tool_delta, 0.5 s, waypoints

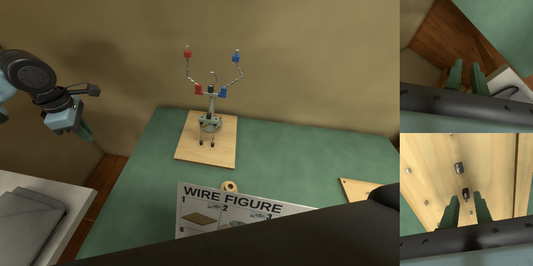R 631 487 47, 0 100 0, -18 0 -98, 27. L -348 368 280, 0 100 -1, 34 -1 -94, 17. Base. Head -10 52. Camera 530, 0 79 62, 100 0 0

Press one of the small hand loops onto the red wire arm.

R499499519500500501500 L500500500500500500500 B500500500
